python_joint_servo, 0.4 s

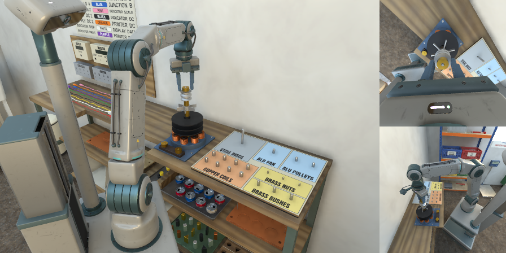R joints -65 15 -15 80 4 85 145, 350 389 264, 0 1 -100, 100 -8 0, 40. Torso joints 370. Base. Camera 78 -622 668, 23 84 -49, 96 -29 -4
arm.servo_j([-1.126, 0.261, -0.255, 1.398, 0.068, 1.485, 2.523])
arm.gripper.move(0.040)
torso.move(0.370)
base.move(0.000, 0.000, 0.000)

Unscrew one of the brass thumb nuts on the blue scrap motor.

arm.servo_j([-1.157, 0.264, -0.295, 1.396, 0.077, 1.490, 2.870])
arm.gripper.move(0.016)
